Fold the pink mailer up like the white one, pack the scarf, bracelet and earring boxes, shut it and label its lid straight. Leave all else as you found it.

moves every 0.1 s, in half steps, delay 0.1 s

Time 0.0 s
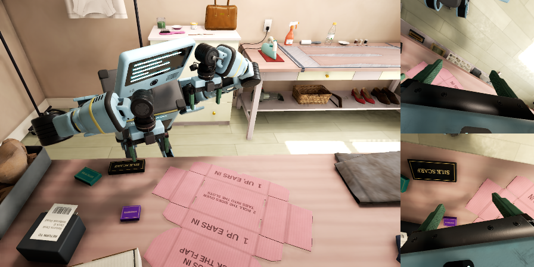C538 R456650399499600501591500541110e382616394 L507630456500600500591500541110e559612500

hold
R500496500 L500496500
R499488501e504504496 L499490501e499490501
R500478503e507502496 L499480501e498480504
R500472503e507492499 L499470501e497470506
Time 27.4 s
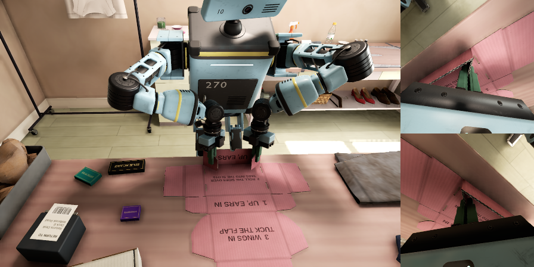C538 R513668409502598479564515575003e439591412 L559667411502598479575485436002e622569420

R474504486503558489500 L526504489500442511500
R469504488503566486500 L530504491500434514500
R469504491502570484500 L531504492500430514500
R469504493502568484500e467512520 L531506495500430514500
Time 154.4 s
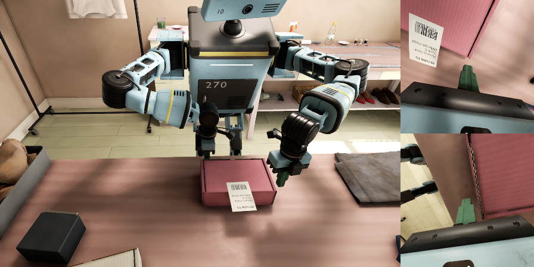C538 R508667411500600500504500400000e434590413 L562648362499600500599501513000e615582416

L488562490500514500500e473530492
L496566498
L501558501
L500542503
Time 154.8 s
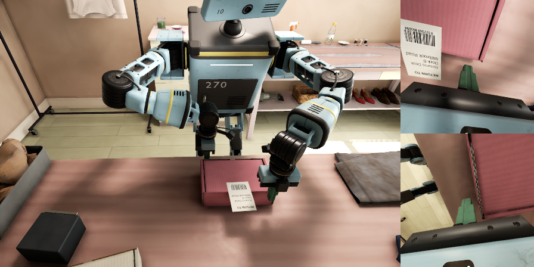C538 R508667411500600500504500400000e434590414 L559662360500600500600500504000e611589415

R500500492 L498522510
R501500483 L501506518
R495500480 L508500520
R488500478e494490503 L512498522
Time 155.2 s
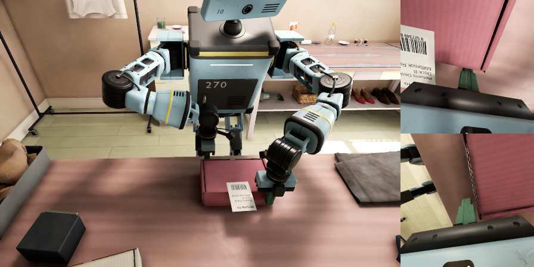C538 R508667409500600500504500400000e434590414 L559666362500600500600500504000e613589415

R482500473e489490505 L516500526
R477498467 L522500532
R474500461 L524500538
R474500455499500501500 L523500542
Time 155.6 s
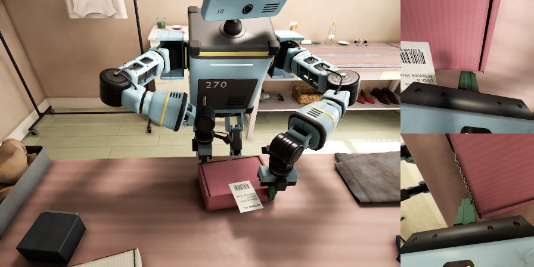C538 R504667403501600500504500400000e431589415 L564666368500600500600500504000e621588417

R479500448 L521500549
R483498444 L518500554
R489500439 L512500557
R495500436 L507500560
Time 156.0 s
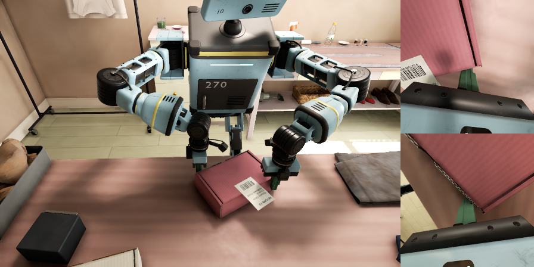C538 R499667391500600500504500400000e431589415 L568666380500600500600500504000e630586421

R502500435 L501500562501500499500e521486511
R509500437 L494500563e513486507
R517500440 L485500560e507492504
R522500444 L480500557e500496500
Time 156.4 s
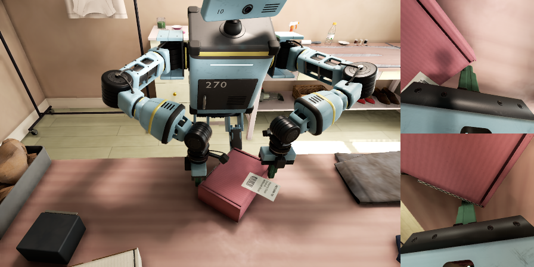C538 R500667377500600500504500400000e438590412 L567666393500600500600500504000e633583423

R527500450 L477502552
R530498453 L473500547
R531498460 L472498540
R529500467 L472500535
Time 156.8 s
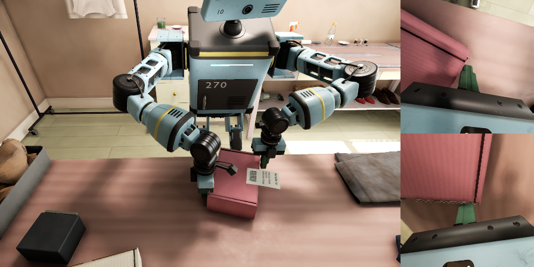C538 R506667366500600500504500400000e448592409 L562666404500600500600500504000e631583422

R526500475 L475500526
R520500484 L481500518
R510500493 L488500508
R501500499 L499500501
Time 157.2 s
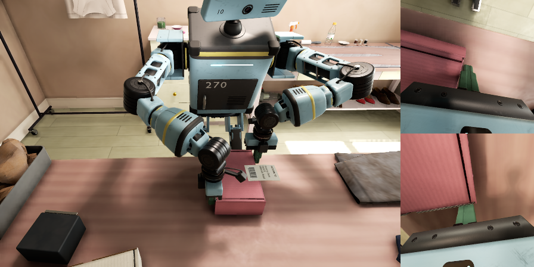C538 R511667361500600500504500400000e453593408 L557666409500600500600500504000e629583421

R490492498 L510492499
R482480498 L517480501
R484466501 L514468500
R493458501e489472502 L511458500
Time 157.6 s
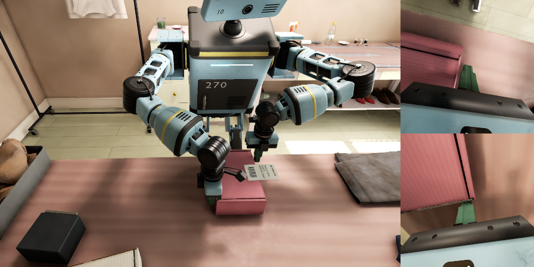C538 R509664361500600500504500400000e451591408 L560663409500600500600500504000e632581422

R497444503e493462501 L513442499e514460515
R502434511501500499510 L516428496500500503510
R522448526500500486508 L520434484500500511508
R543472542502500473509 L526450470499498523514
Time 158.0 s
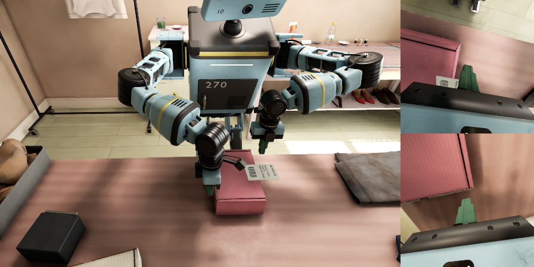C538 R509651363502600500504500400009e447584409 L562649409498600499600502504010e638574427

R558490556502500465500 L533466453499496534500
R566500564503500462508 L539480439499496542519
R569502567503500462500 L542486433497498547500
R567502566501500463504 L543484435494496547506
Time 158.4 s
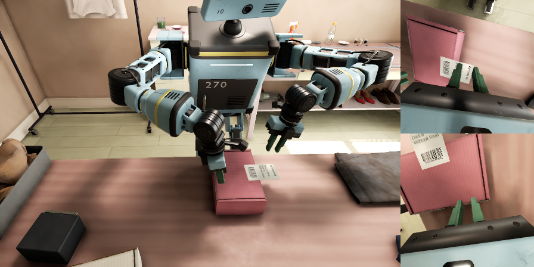C538 R522649375528596501504500400020e439589411 L570643398471596498595529506030e654581439

R552500550502500470500 L534486449496496537500
R534500534502500479500 L522490465499498525500
R519500518500500489500 L511496479500500514500e508508509
R508502509e499500501 Le503498503
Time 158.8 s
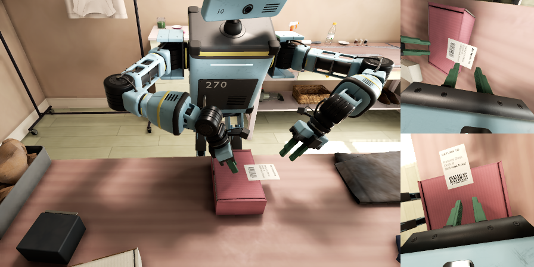C538 R532649385546589502504500400024e436593413 L577640388448585496585552507036e660586445

Re500494500 L501498499
hold
R500502500501500499500 L500502500500500500500
hold
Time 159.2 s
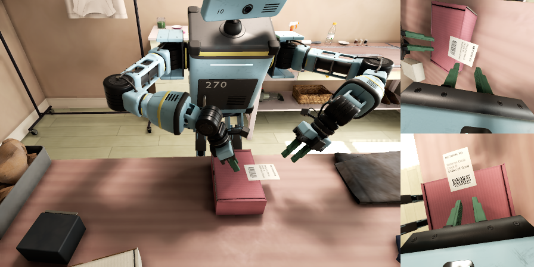C538 R533650386547588502504500400024e436593413 L577640387447585496585553507036e660586445

R500504500 L499504501
R505524509 L490520504
R511544517 L483540505500500500497
R508544514500502500500 L473562506
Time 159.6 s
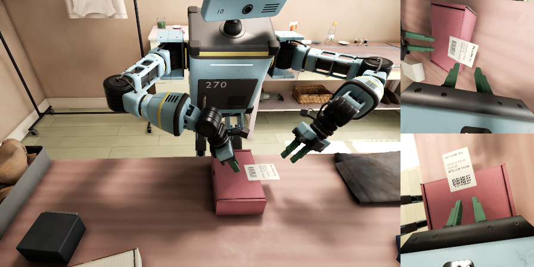C538 R534653387547588502504500400024e437595413 L576643388447585496585553507036e659587444

R503530506 L466574507
R500516500 L469562505e481520480
R500504500 L479540501
R500504500 L486526500
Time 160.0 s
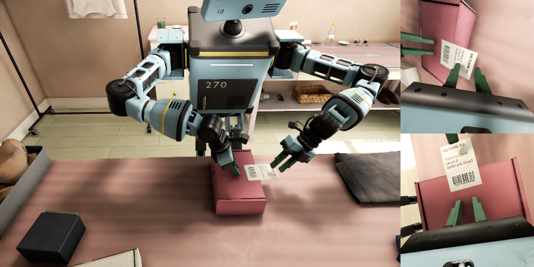C538 R535658388547588502503500400024e437597413 L569656389447585496585553507033e655592440

L489520500500502500489
L493506498
L496496498500500500484
L496490498
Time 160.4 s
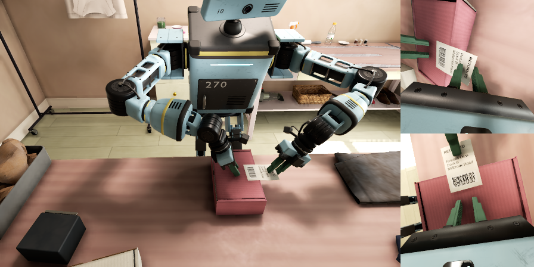C538 R534658388547588502503500400024e437597413 L567659389447585496585553506015e654593438

L497488500500500500490
L496486498
L494486500
L493488498
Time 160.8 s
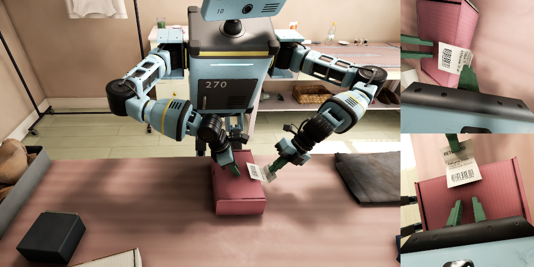C538 R534658388547588502503500400024e437597413 L566657388447585496585553506000e654592438

L494490500
L496494498
hold
L500498500
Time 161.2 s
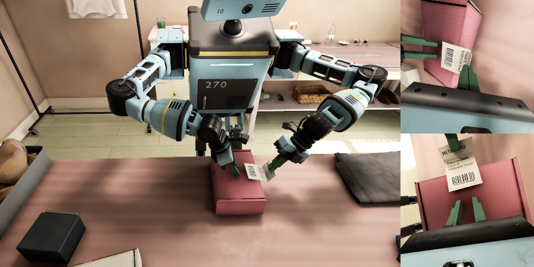C538 R534658388547588501503500400024e437597413 L565655388447585496585553506000e653592437

hold
hold
hold
L496494498
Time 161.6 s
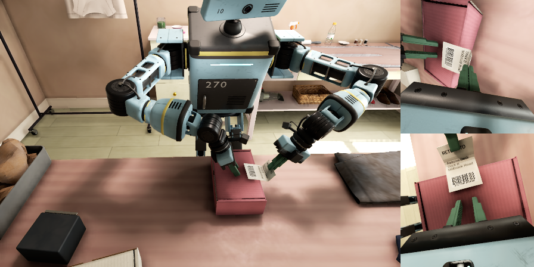C538 R534658388547588502503500400024e437597413 L565655388447585496585553506000e653592438

L493486498
L487474498
R500502500 L484466498
R500492500 L480460499
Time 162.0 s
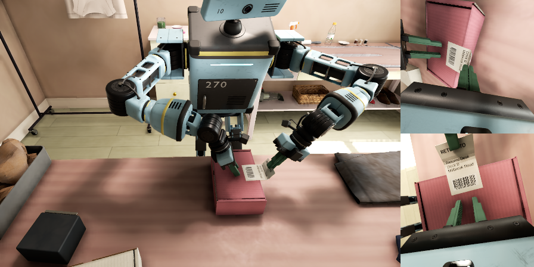C538 R534658388547588502503500400024e437597413 L563650388448585496585553506000e652589437

R497480500 L480460499e493476493
R486466500 L484456498e490472493
R470464501 L484452498
R444470495 L483446497
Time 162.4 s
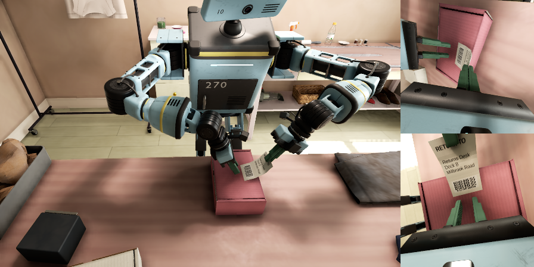C538 R532653389547588501503500400024e434594414 L559641388447585496585553506000e650584435

R419484496 L480454499
R408484496 L469462499500500506500
R408486499 L458478499500502511500
R410486497e438488545 L449496498499504517500
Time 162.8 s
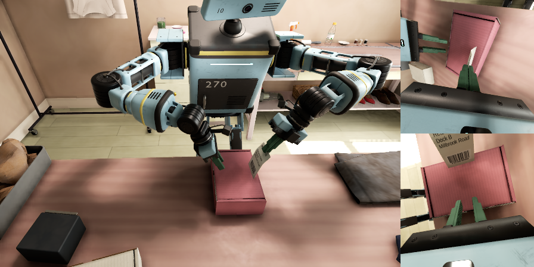C538 R515648388547588501503500400024e419593423 L553632388445583496583555506000e648582433

R412486497 L439504500499504520500e479520481
R428488496 L436508499498504518500e475518479
R448492497 L438508498499504517500
R475496499 L451508497500502514500
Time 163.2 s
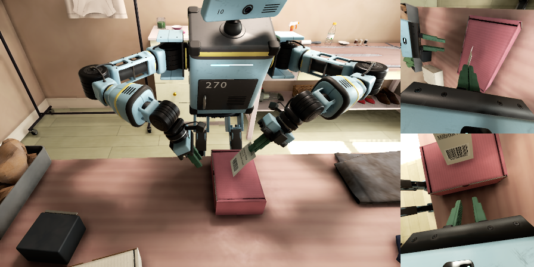C538 R498646387548588501503500400024e409591431 L540632388434575497575566503000e642586428

L466506499500500511500
L483502499
L494502500
hold
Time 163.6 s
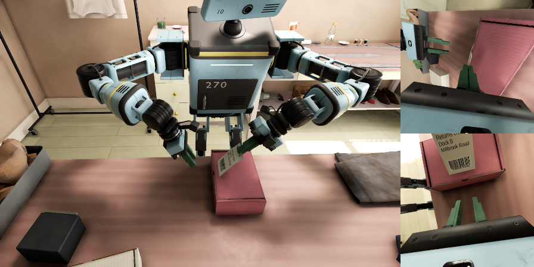C538 R496645387547588502503500400024e408591432 L534633387429571498571571503000e640589427

L500500500
L500500500
hold
hold
L504506502
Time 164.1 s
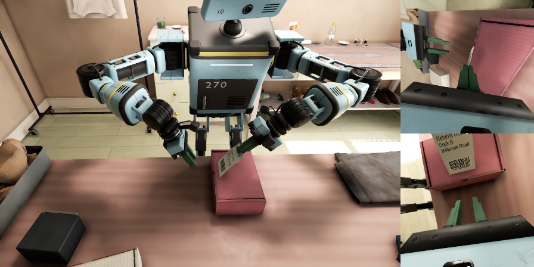C538 R496645387547588502503500400024e408591432 L534633387429571498571571503000e640589427

L507512502500498500500
L507514502
L503512500
L500512500
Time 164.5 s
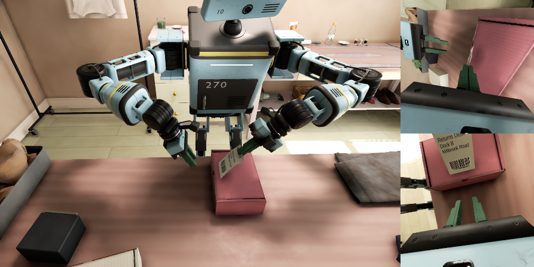C538 R496645387547588502503500400024e408591432 L535636387429571497571571503000e641590427

L503514500
L511516500500500503500
L523520501498500504500
R500500500 L527528502498500504500
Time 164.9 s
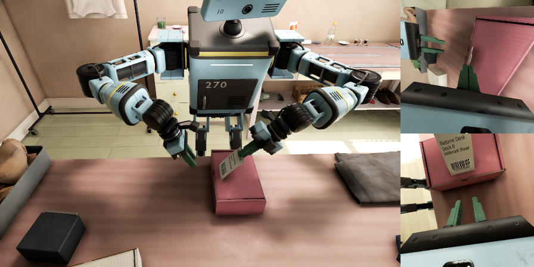C538 R496645387547588502503500400024e408591432 L537639387429570497570571503000e643593429

R506502500 L528534501501500504500
R534508501 L524536499501500504500
R565512502 L521536499498500504500
R579514502 L517536501e510516510
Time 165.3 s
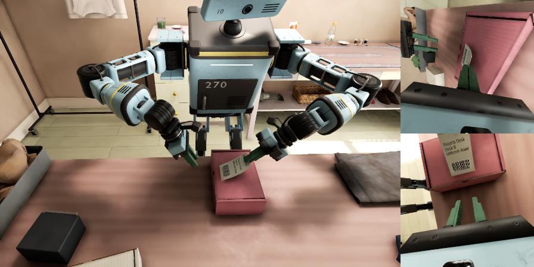C538 R501646388547588502503500400024e413592427 L542646388426568497568574503000e647599433

R579516502 L511530500e505508506
R576516502 L504520499
R568514502 L501514499
R544508503 L500508500
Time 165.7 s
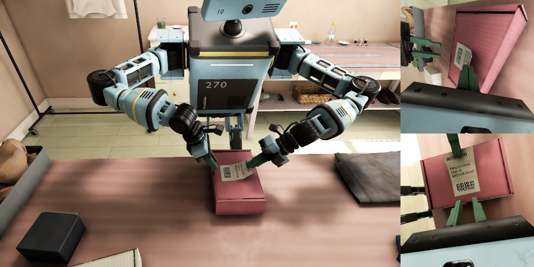C538 R518650388547588502503500400024e425593419 L544652388426567496567574502000e647601433

R520502501
R504500499
hold
hold
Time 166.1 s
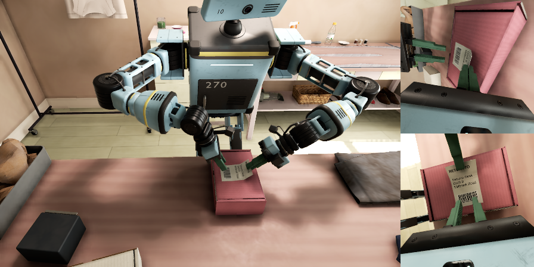C538 R522651388547588501503500400024e427594418 L544653388426567496567574503000e647601433

R508522500e507500496
R517544501e519514491
R514542500
R504530499 L500500500501500501516
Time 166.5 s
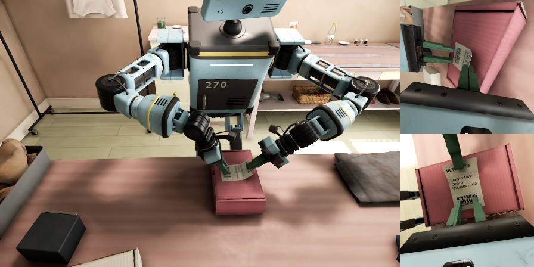C538 R525657388547588502503500400024e429596416 L544653388426567497567574503000e647601433

R500514500
hold
hold
hold
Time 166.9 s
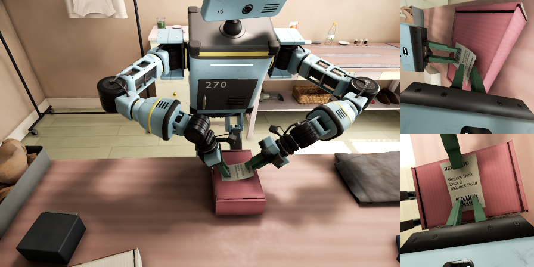C538 R525658388548588502503500400024e429597417 L544653388426567497567575503016e647602433

L500500500
L503500500
L511498500
L521496499
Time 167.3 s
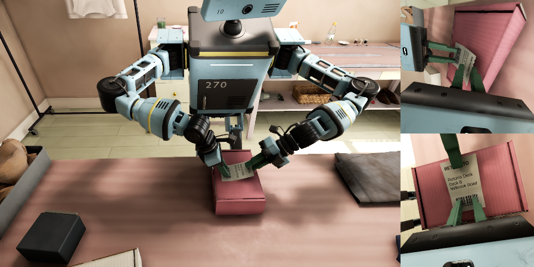C538 R525658388548588502503500400024e429597417 L545653388426567497567574503016e648602434

L535492500
L547484500500500500514
L555464500
L561444500500500500518
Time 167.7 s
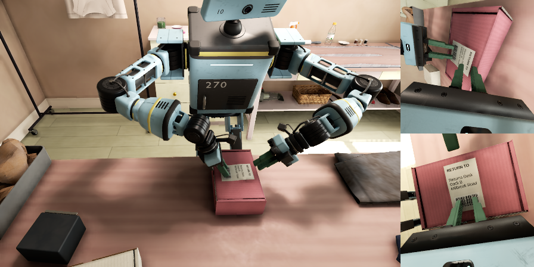C538 R525658388548588502503500400024e429597417 L555648388426567497567574503030e654600440

L566438503e540466539
L572442506
L578446509
L579452511
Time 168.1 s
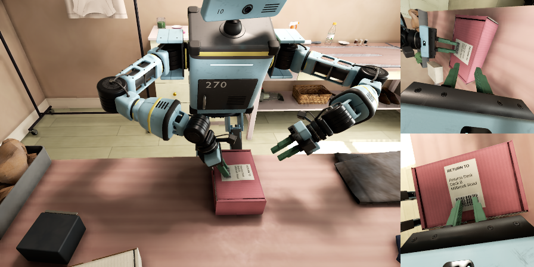C538 R525658388548588502503500400024e429597417 L571635390426567496567574503036e663594450

L563464509
L544476506
L524488502
L510496499
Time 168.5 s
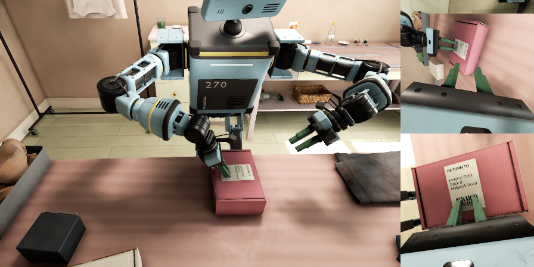C538 R525658388548588502503500400024e429597417 L581629392426567497567574503036e667592456

hold
hold
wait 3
L500500497
hold
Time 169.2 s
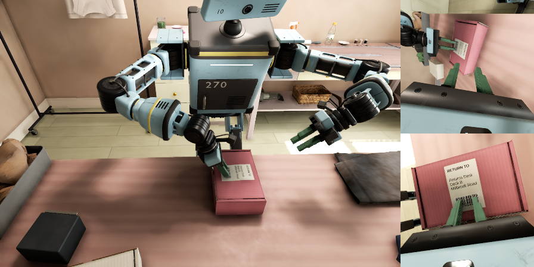C538 R525658388548588502503500400024e429597417 L582629391426567497567574503036e667592456

hold
hold
R500500500
R503490500
R525480501
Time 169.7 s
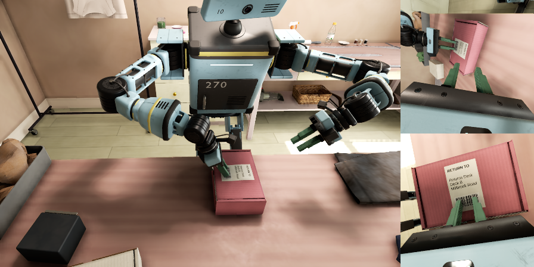C538 R525658388547588502503501400024e429596416 L582629391426567497567574503036e667592456

R548480501
R552502503
R545520501
R525524501
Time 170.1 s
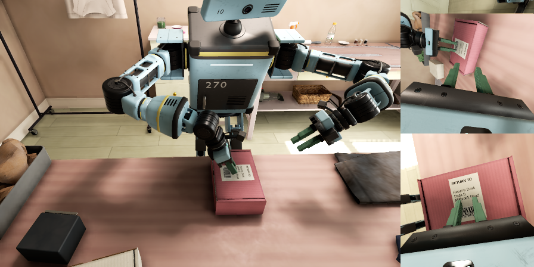C538 R534656388547588502503500400024e438597412 L582629391426567497567574503036e667592456

R508516500
R500512500
hold
hold
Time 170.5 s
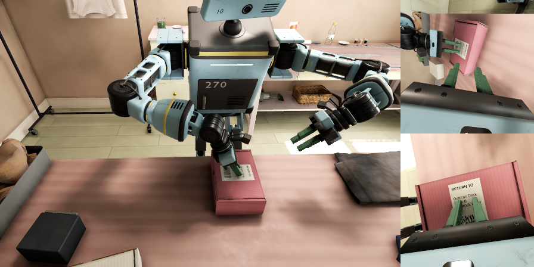C538 R536658388547588502503500400025e439598412 L582629391426567497567574503036e667592456

R500502500
R503492500
R521484499
R540482501
R544500503e540494487
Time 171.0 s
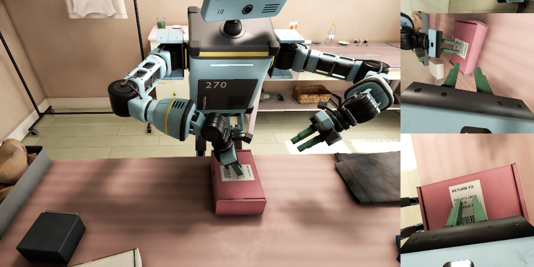C538 R539656388547588502503500400024e443596411 L582629391426567497567574503036e667592456

R537518501
R520522501
R506518500
hold
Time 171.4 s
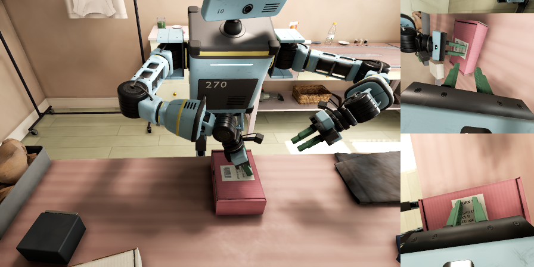C538 R546657389547588501503500400024e447597409 L582629391426567497567574503036e667592456

hold
hold
R500504500
R500492500
R500468500
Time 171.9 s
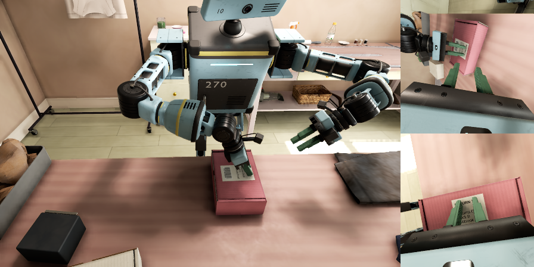C538 R546657389547588502503500400024e447597409 L582629391426567497567574503036e667592456

R494446500
R473444503500500503500
R449450507500500503504
R428464508500500506500
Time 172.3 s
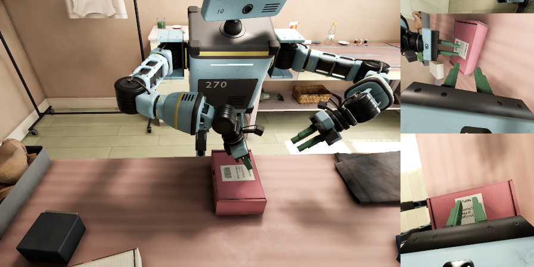C538 R542647389546589501503500400024e442591411 L582629391426567497567575503036e667592456

R418474512500500506503
R413476513500500506500e431478532
R410476513501500507503e432476536
R410478513501500507500e434482540
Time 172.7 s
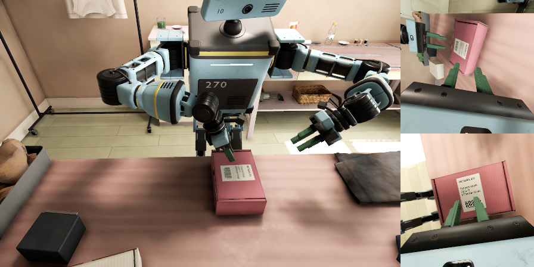C538 R524640392543590501503500400033e426586418 L582629391426567497567575503036e667592456

R412478511500500506503e436488543
R411478510500500506500e438488548
R412476511501500507500
R413476513501498507500
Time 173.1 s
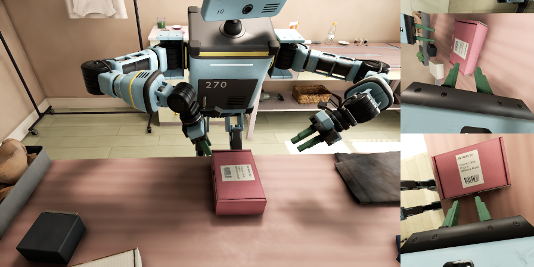C538 R504635394539592500502500400036e412583428 L582629391426567497567575503036e667592456

R415480512501500507504
R432482509
R453488506500500503500
R474494502
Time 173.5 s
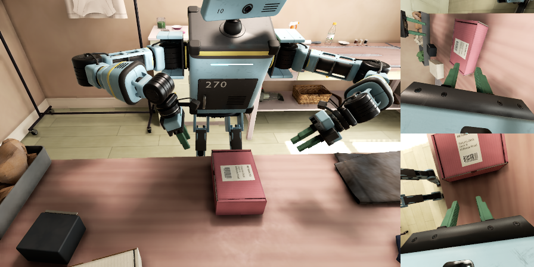C538 R488631397535594501503500400040e403583438 L582629391426567497567574503036e667592456

R490498501
R497500500
hold
hold
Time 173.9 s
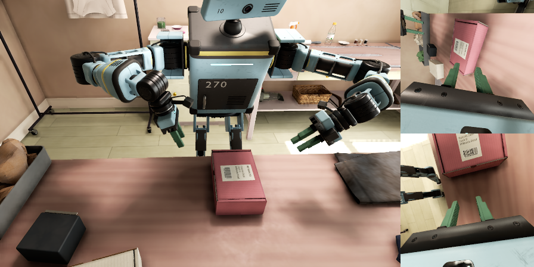C538 R485630397535594501503500400040e403583439 L582629391426567497567574503036e667592456

hold
hold
hold
hold
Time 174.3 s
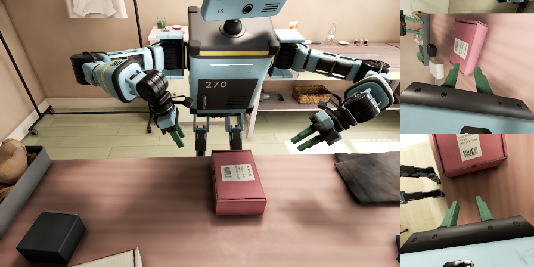C538 R485630397535594501503500400040e403583439 L582629391426567497567574503036e667592456

hold
hold
hold
hold
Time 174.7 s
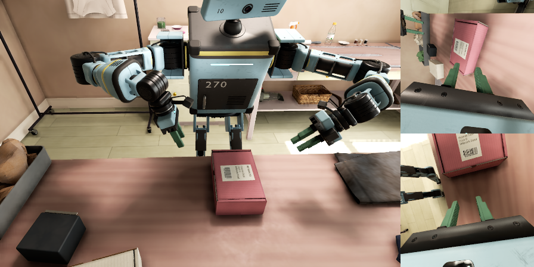C538 R485630397535594501503500400040e403583439 L582629391426567497567574503036e667592456

done
